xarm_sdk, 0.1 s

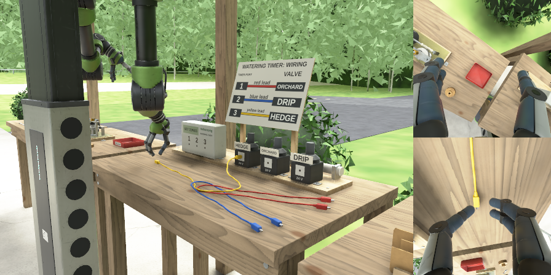R 342 119 57, -8 18 -98, -99 10 10, 26, tips 0 -22 146, 12 21 146, -12 21 147. L 511 656 386, 46 9 -88, 43 -90 12, 126, tips 0 75 145, 12 -74 147, -12 -74 147. Base. Camera -496 -1077 373, 68 71 -17, 72 -69 -1
right.set_servo_cartesian([342.2, 119.4, 57.2, 174.4, 9.6, -96.8])
right.set_gripper_position(175)
right.move_thumb(0.0, -22.2, 145.8)
right.move_index(11.5, 20.9, 146.5)
right.move_middle(-11.5, 20.8, 146.7)
left.set_servo_cartesian([511.5, 656.2, 385.9, 172.0, -26.8, 29.0])
left.set_gripper_position(850)
left.move_thumb(0.0, 75.2, 145.4)
left.move_index(11.5, -74.1, 146.5)
left.move_middle(-11.5, -74.1, 146.5)
base.move(0.0, 0.0, 0.0)

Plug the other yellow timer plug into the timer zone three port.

right.set_servo_cartesian([342.0, 120.4, 55.0, 174.3, 9.7, -96.8])
right.set_gripper_position(173)
right.move_index(11.5, 21.0, 146.4)
right.move_middle(-11.5, 20.6, 146.7)
left.set_servo_cartesian([511.4, 656.0, 386.0, 172.0, -26.7, 29.0])
base.move(0.1, 0.0, 0.0)
